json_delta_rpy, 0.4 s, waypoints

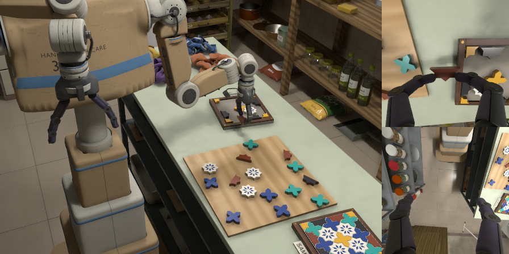R 401 -83 1239, 0 0 -100, 0 100 0, 126, tips 0 -74 146, 0 74 147. L 47 573 864, 1 0 -100, -99 15 -1, 35, tips 0 26 130, 0 -26 130. Base. Camera 1271 -207 1843, -74 34 -58, 41 91 0

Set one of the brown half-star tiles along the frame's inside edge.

{"right": {"position": {"x": -0.1, "y": 0.1, "z": 0.2}}, "left": {"position": {"x": -136.0, "y": -1.7, "z": -0.9}, "rotation": {"roll": 0.0, "pitch": 0.8, "yaw": -1.7}, "grip": 0.16, "thumb": {"thumb_x": 0.0, "thumb_y": -6.8, "thumb_z": -3.1}, "index": {"index_x": 0.0, "index_y": 10.1, "index_z": -4.0}}, "base": {"forward": 0.0, "left": 0.1, "turn_left": 0.0}}
